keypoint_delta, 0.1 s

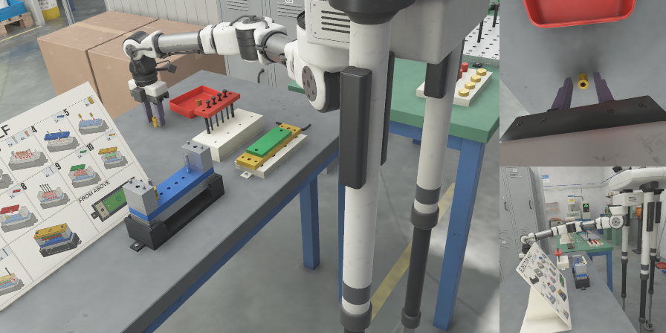R -345 677 1289, 0 100 -1, 79 0 -61, 39. Base. Camera 698, -6 56 83, 99 10 0

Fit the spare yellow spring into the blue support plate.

R500503500531499476469499523 B500500500
